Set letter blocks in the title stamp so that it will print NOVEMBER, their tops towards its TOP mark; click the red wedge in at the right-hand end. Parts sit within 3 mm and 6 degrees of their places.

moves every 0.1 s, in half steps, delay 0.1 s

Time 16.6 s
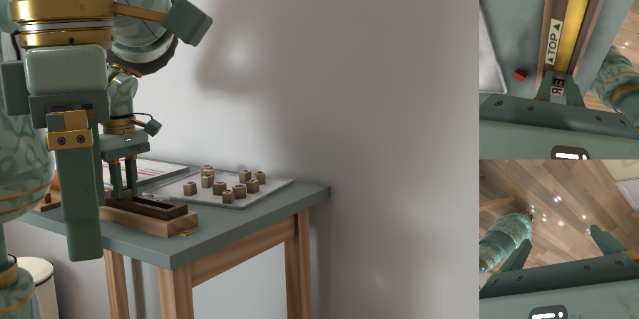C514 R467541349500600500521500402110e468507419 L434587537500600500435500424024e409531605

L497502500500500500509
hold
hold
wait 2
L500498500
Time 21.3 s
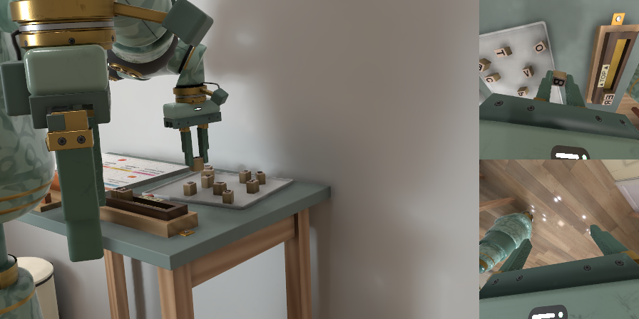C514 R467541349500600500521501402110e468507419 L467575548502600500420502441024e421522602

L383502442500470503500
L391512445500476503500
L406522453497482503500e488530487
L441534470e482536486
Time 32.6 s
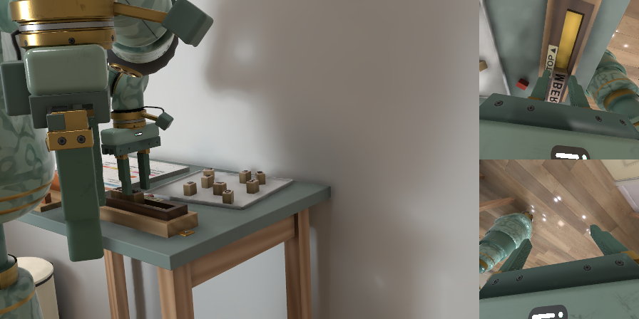C514 R467541349500600500521500402110e468507419 L441582532500600500436500424035e416531599

L582482576499474501500
L593494585500466500500e493480525
L595500587501464501500e498486515
L595500587501462501500e504486507
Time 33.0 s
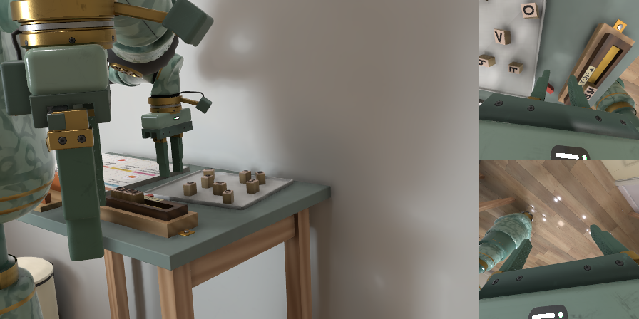C514 R467541349500600500522500402110e468507419 L459579548500600500453500412035e416524605

L596500588501460499500
L595502587501462499500
L596502588501462499500
L598500587501460499500
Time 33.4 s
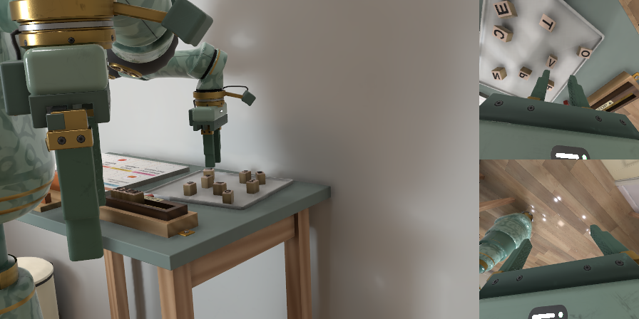C514 R467541349500600500521500402110e468507419 L480579567499600500480499402035e419521605

L595504584501462499500
L587512578501466499500
L566522561503470497500
L541530536503478497500
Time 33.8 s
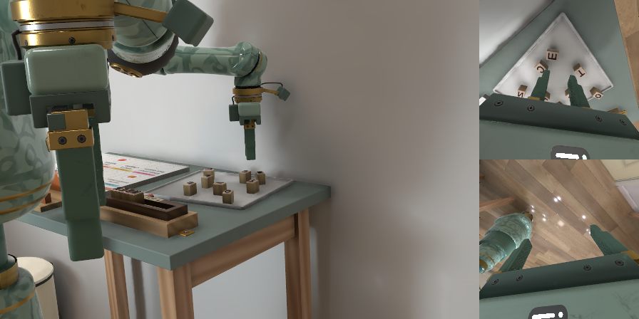C514 R467541349500600500521500402110e468507419 L500581585499600499508499400035e428517597

L520526517503488497500
L507514507501496499500
hold
hold
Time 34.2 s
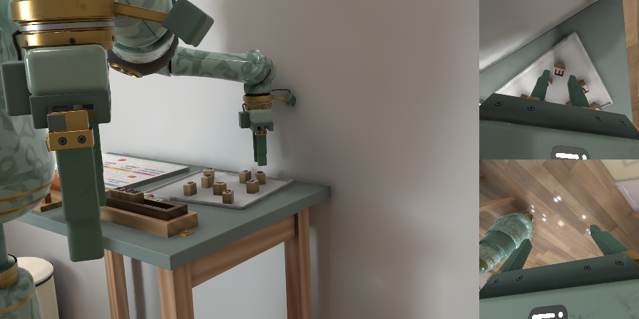C514 R467541349500600500521500402110e468507419 L504585589499600499516500401035e433516590

L499500499
hold
hold
L499500499
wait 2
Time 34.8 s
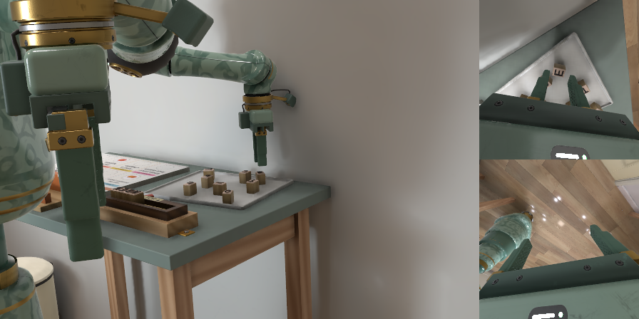C514 R467541349500600500521500402110e468507419 L504585588500600500516500401035e433516590

hold
L496512498
L493526498
L494532500
L499532501
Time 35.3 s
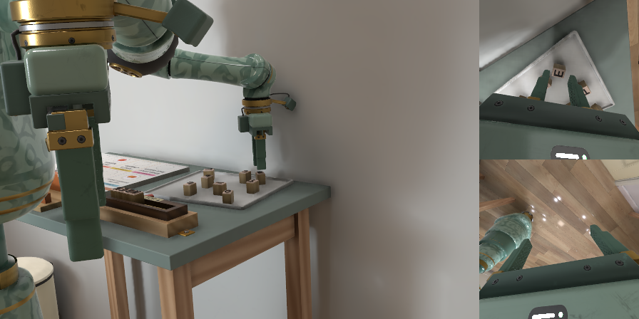C514 R467541349500600500521500402110e468507419 L503588588500600500516500401035e433517589

L499524499
L499514499
L500506500
hold
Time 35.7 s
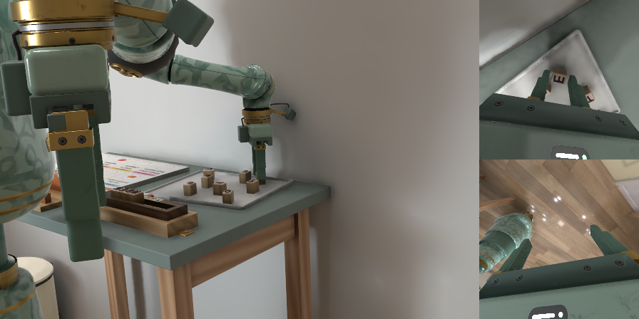C514 R468541349500600500521500402110e468507419 L503593588500600500516500401035e434519586

hold
L500498500500500500465
hold
hold
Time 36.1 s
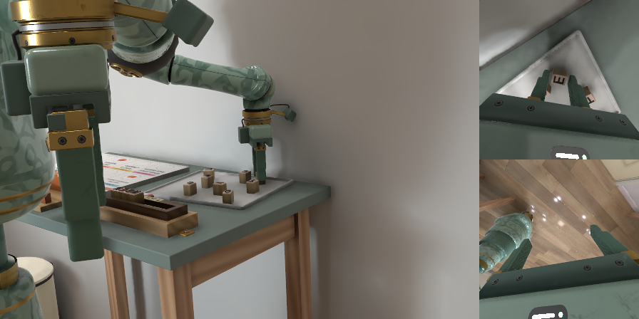C514 R467541349500600500521500402110e468507419 L503594588500600500516500401033e434519586

hold
L497500500
hold
hold
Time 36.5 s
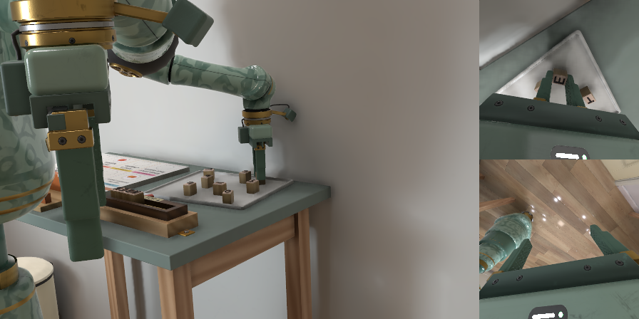C514 R467541349500600500521500402110e468507419 L503594588500600500516500401024e434519586

hold
hold
L500474500
L499446499501504499500
L485426484500526500500
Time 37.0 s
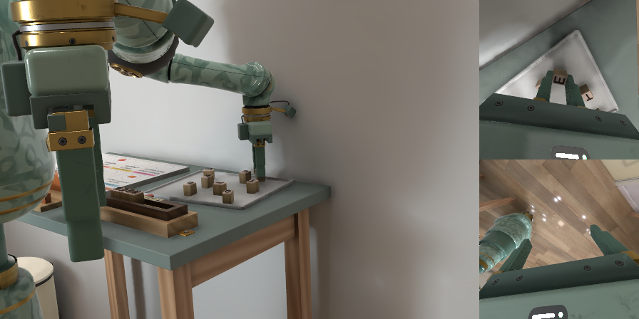C514 R468541349500600500521500402110e468507419 L503590588500600500516500401024e433518587

L466422466499554501500
L457442455500578500500
L454468452499596501500
L453484451499604501500
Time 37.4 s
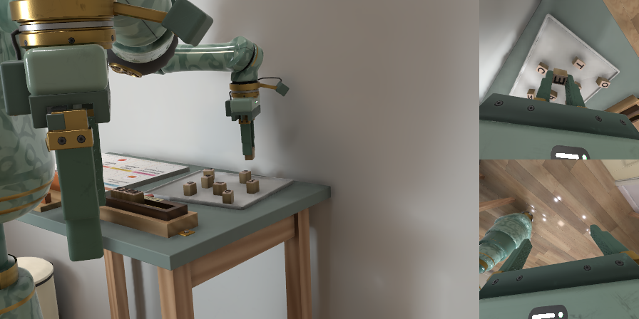C514 R467541349500600500521500402110e468507419 L496576580501600501471501404024e427517599

L453492451499604501500
L453496451499604501500
L453498451500604500500
L454498450500602500500
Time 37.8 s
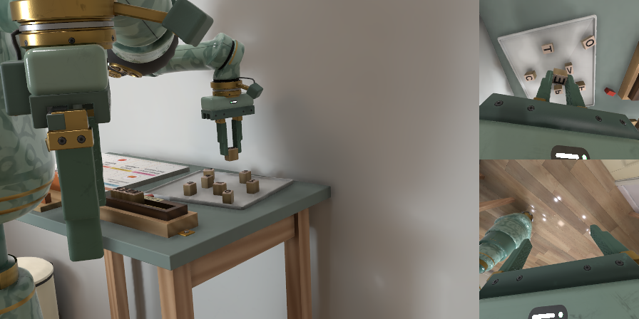C514 R467541349500600500521500402110e468507419 L486575570501600500412500453024e422520603

L454500450499602501500
L453500451500602500500
L453500451500602500500
L453500451500602500500
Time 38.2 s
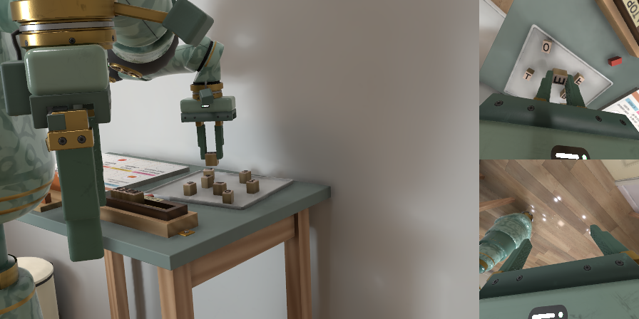C514 R467541349500600500521500402110e468507419 L476575559501600500404501529024e419523604

L456498451500602500500
L456498451500602500500
L453498451500602500500
L454498452500602500500e497520484
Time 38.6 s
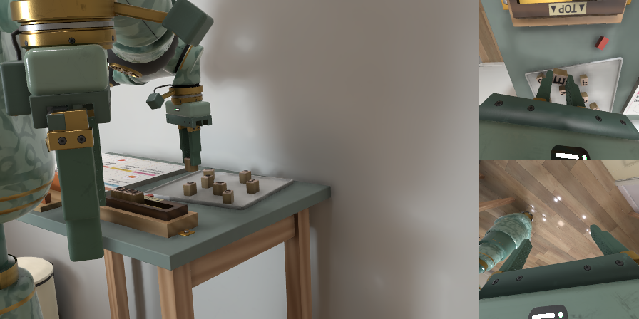C514 R467541349500600500521500402110e468507419 L466575549500600500451500587024e418525602

L453500451500604500500e498522480
L454500450500602500500e501520480
L453500448500600500500e501518477
L445508442500588500500e500524470
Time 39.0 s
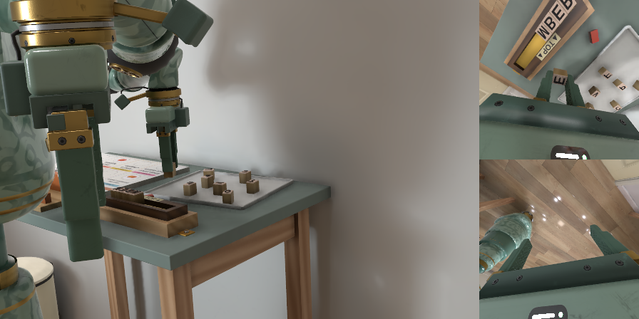C514 R467541349500600500522500402110e468507419 L456575538500600500527500596024e418529599

L441518438500570500500e497530467
L456530454500540500500
L480536478499514501500
L493526495
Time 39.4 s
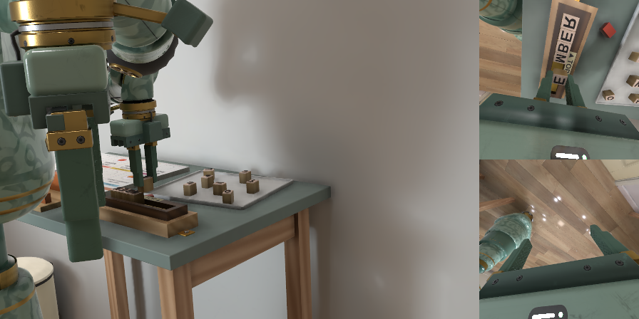C514 R467541349500600500521500402110e468507419 L446580527500600501565500576024e417535592

hold
hold
hold
hold
hold
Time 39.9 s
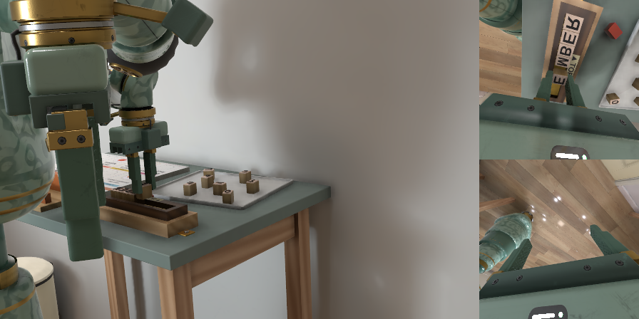C514 R467541349500600500521500402110e468507419 L446582527500600500565500576024e415537592

hold
L501498501
hold
L500500500
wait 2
L494504503
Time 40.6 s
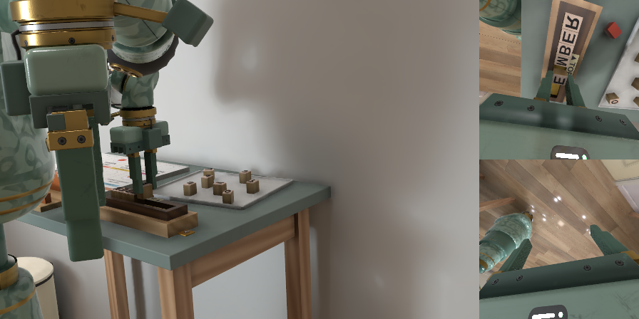C514 R467541349500600500521500402110e468507419 L446582527500600500564500576024e415537592

L490508507501502499500
L493508507
L497506503500500500500
L499508501
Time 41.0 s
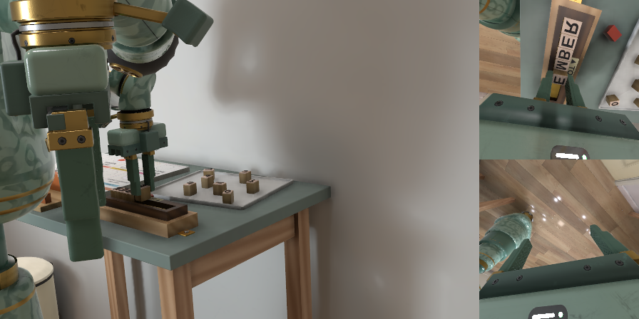C514 R467541349500600500521500402110e468507419 L445584528500600500565500576024e414538592

L499512501
L499516501
L497516503
L499510501
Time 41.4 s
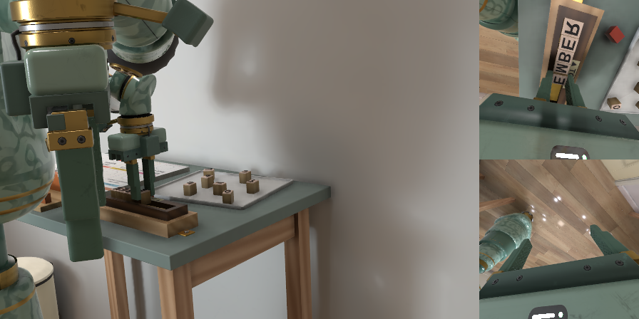C514 R467541349500600500521500402110e468507419 L444586528500600500565500576024e412539592

hold
hold
L499504501500500500511
hold
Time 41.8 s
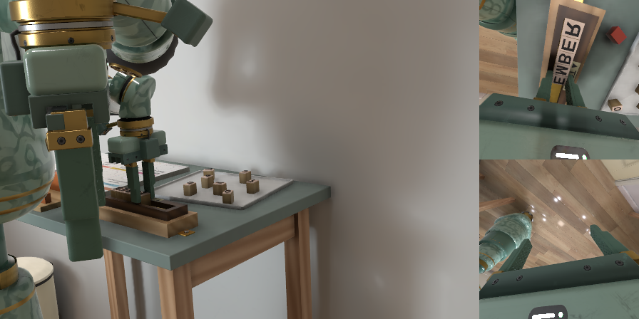C514 R467541349500600500521500402110e468507419 L444587528500600500565500576024e412540592

L500502500
hold
L500488500
L500470500
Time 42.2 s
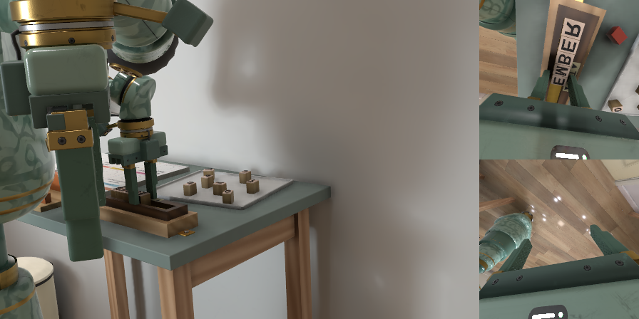C514 R467541349500600500521500402110e468507419 L444588528500600500565500576035e411540592

L513460515500486500500e514480512
L536462543500460500500e510474526
L553474562499436501500e504472534
L562490571499418501500e500474533
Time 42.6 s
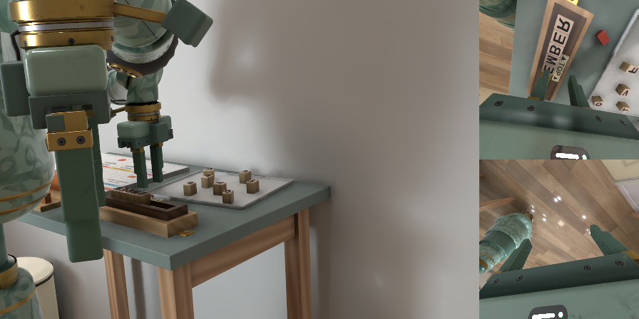C514 R467541349500600500521501402110e468507419 L449580534500600500549500587035e414536595

L563498573500410500500e499478525
L563500573501408501500e500482521
L563500573501408501500e502482517
L564500571501408499500e505482512
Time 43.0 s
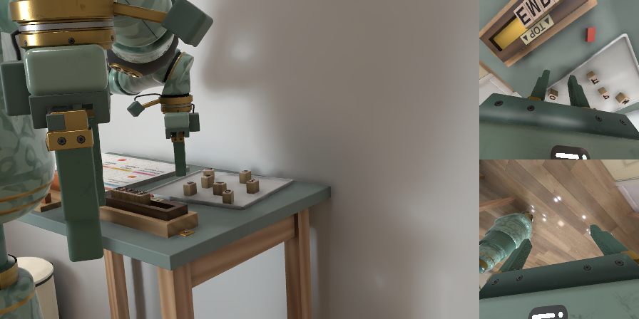C514 R467541349500600500521500402110e468507419 L463579550499600500483500598035e414531601

L563504570501410499500e507486507
L559512568500412500500
L547520555500424500500
L527528533501446499500
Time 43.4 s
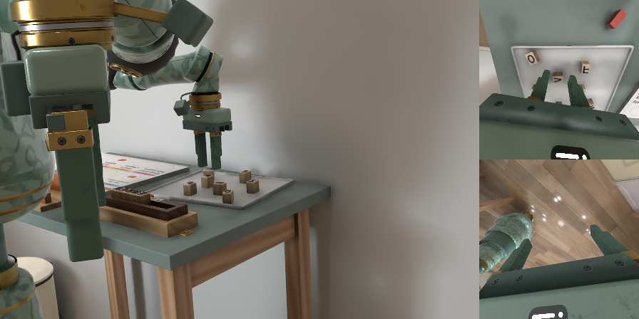C514 R467541349500600500521500402110e468507419 L477581565499600499425500566035e416528603

L512524513501468499500
L503512503501486499500
L500502500
hold
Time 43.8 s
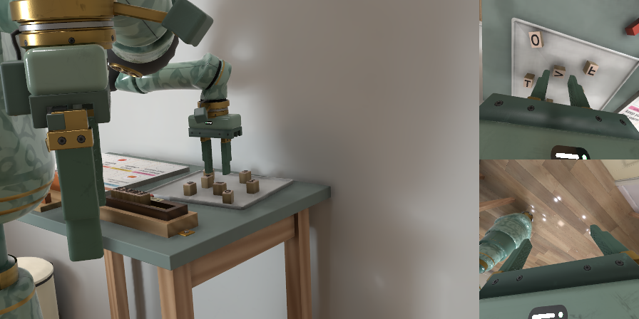C514 R467541349500600500521500402110e468507419 L480585568500600500413500549035e416528602

hold
L500514503
L500528506500502500500
L501534504
L500532503
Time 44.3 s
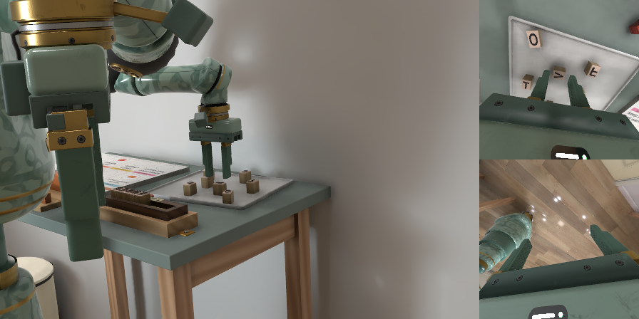C514 R467541349500600500521500402110e468507419 L480588568500600500413500549035e416530601

L499524501
L499514499
L499506499
hold
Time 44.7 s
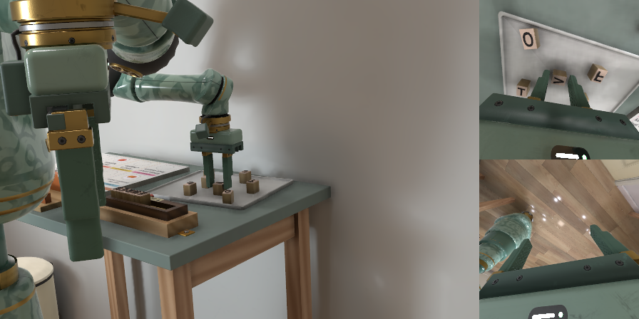C514 R467541349500600500521500402110e468507419 L480593569500600500413500550035e415532599

hold
L500500500500500500465
hold
hold
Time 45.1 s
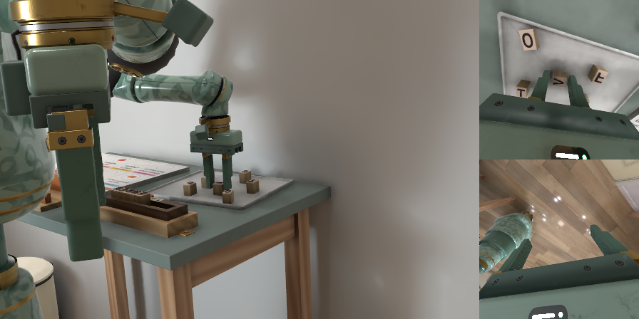C514 R467541349500600500521500402110e468507419 L480594569500600500413500550024e415532599

hold
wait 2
L499478501
L497454497500498500500
L489428485500484500500
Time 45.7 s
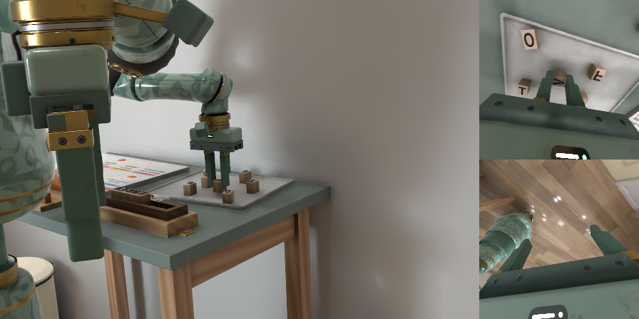C514 R467541349500600500521500402110e468507419 L480591568500600500413500549024e415531600

L476418468500464500500
L456434440499438501500
L441460416499416501500
L434480403499406501500
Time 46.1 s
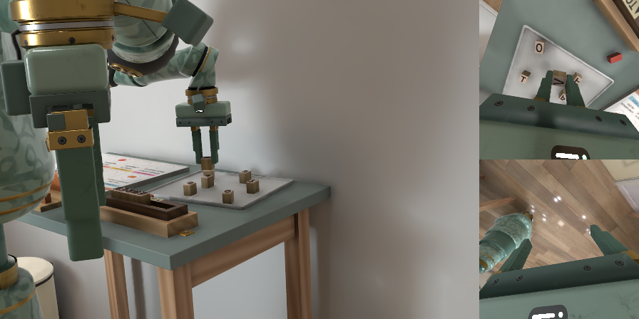C514 R467541349500600500521500402110e468507419 L473576559501600500401501517024e416526604

L430492399500404503500
L429498397497402503500e523506469
L430502402497408503500e522510461
L435512410499426501500e522516456
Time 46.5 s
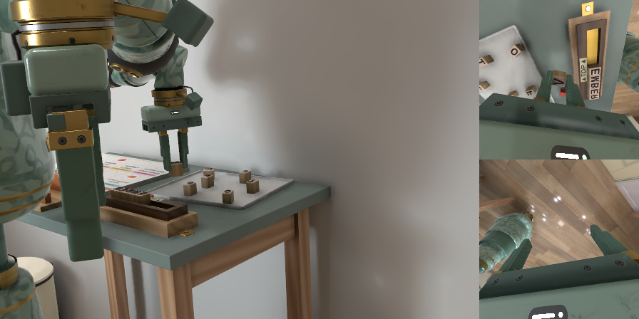C514 R467541349500600500521500402110e468507419 L458575538501600500415501448024e420526600

L446522422499450501500e515522457
L467532452499474501500e499526469
L487536482
L496524498
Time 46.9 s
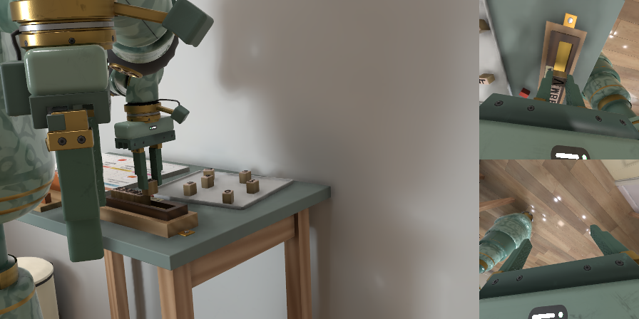C514 R468541349500600500521500402110e468507419 L449581524500600500435500424024e423530591

hold
hold
hold
L497502503
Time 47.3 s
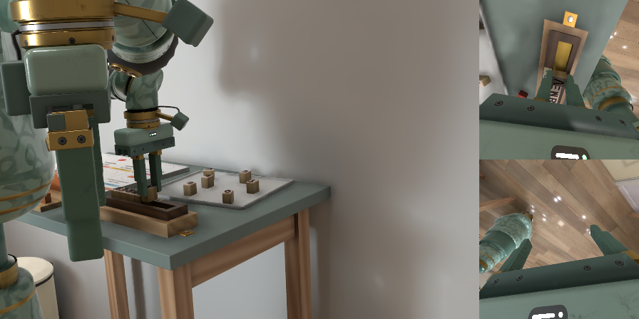C514 R467541349500600500521500402110e468507419 L449583524500600500435500424024e421532591

L497508506
L497512503
L499512501
L499514501
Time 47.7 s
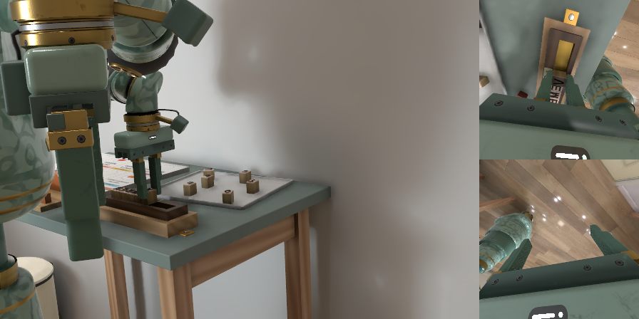C514 R467541349500600500521500402110e468507419 L448585525500600500435500424024e420533591

L497516503
L497510503
L499504501
hold
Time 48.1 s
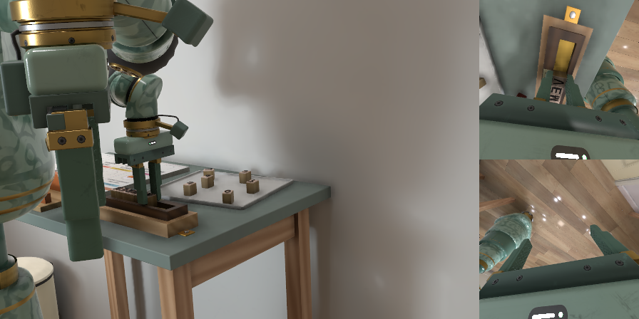C514 R467541349500600500521500402110e468507419 L448587525500600500435500424024e419534591

hold
L500502500500500500511
hold
hold
hold
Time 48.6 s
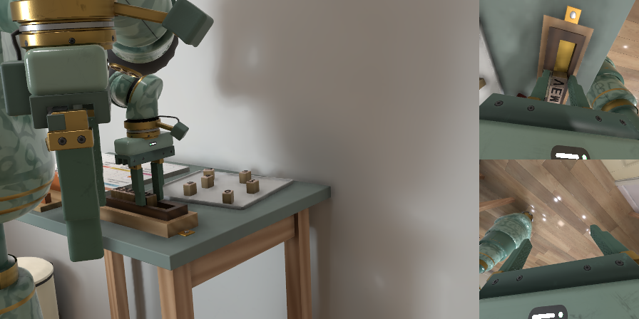C514 R467541349500600500521500402110e468507419 L448587525500600500435500424035e419534591

L500486500
L503462503
L529456520500492500500
L570468547500478500500
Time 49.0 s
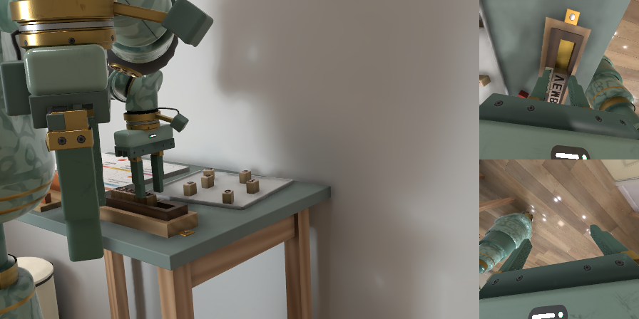C514 R467541349500600500521500402110e468507419 L449582526500600500435500424035e420532592

L601482567500466500500e510476518
L614492575500462500500e511482506
L611502575500460500500e516486497
L603510569500462500500
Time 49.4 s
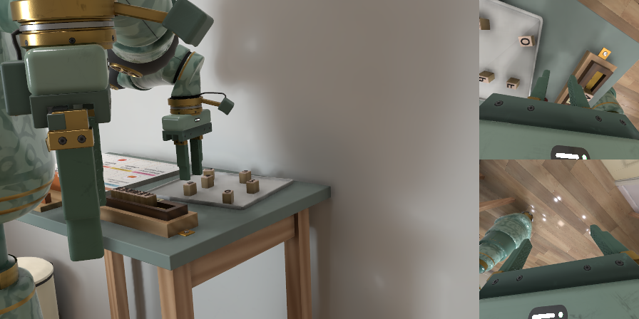C514 R468541349500600500521500402110e468507419 L471579540500600500456500410035e423526595

L582522555500468500500
L553530535501476499500
L526528517501486499500
hold
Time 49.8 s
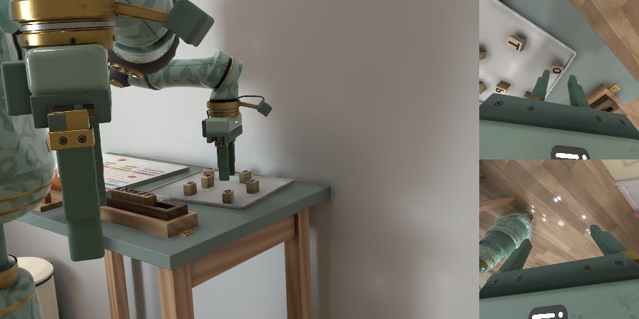C514 R468541349500600500521500402110e468507419 L486584550499600500477500403035e427525591

hold
L499500499500500497500
hold
hold
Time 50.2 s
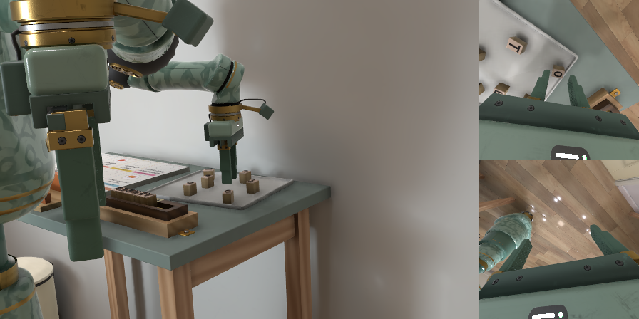C514 R467541349500600500521500402110e468507419 L487585550500600500478500402035e427526590

L496514501
L493528504500502500500
L493534501
L497532500
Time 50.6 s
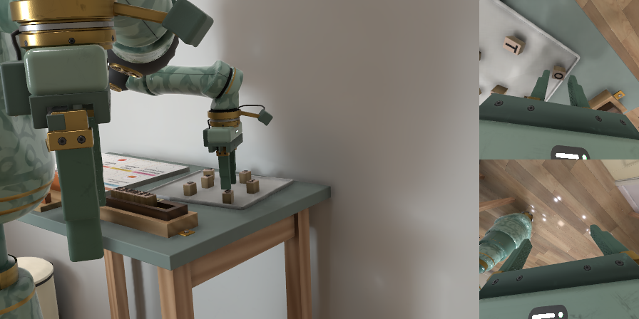C514 R467541349500600500521500402110e468507419 L486589551500600500477500403035e426527590

L500524500
L499514499
L499506501
L499502501
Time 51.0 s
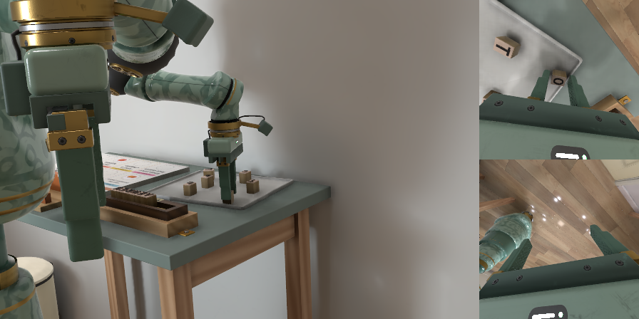C514 R467541349500600500521500402110e468507419 L486594550500600500477500403035e425529589

hold
L500498500500500500465
L500498500
hold
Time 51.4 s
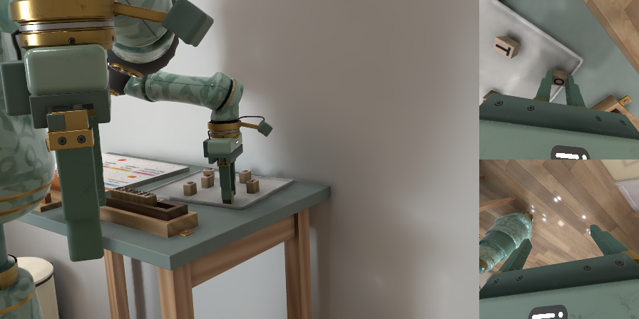C514 R467541349500600500521500402110e468507419 L486594551500600500477500403024e425529589

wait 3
L500478500
L497452497
L482426486500508500500
L465414470500518500500
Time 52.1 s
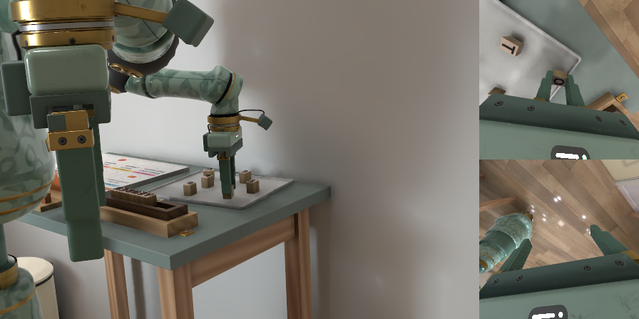C514 R468541349500600500521500402110e468507419 L486589550500600500477500403024e426528590

L439434447500530500500
L417462426501538501500
L405484416500542503500
L404496414500542503500e500518479
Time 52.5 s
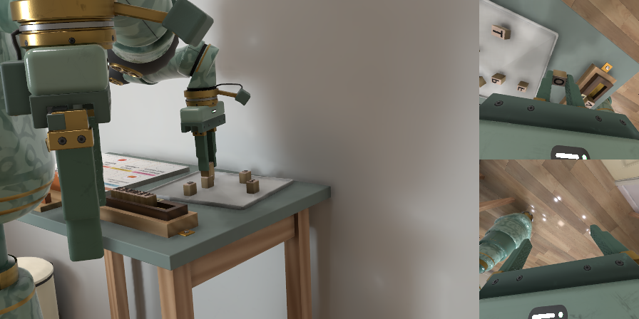C514 R467541349500600500521500402110e468507419 L474575540501600500458501409024e426524594

L409512420499536501500
L423524432499526501500
L451534458499514501500
L480538483
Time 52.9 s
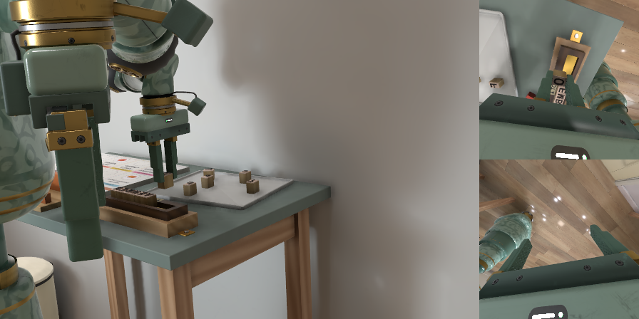C514 R467541349500600500521500402110e468507419 L455578523500600500436500423024e425529589

L494526497
hold
hold
hold
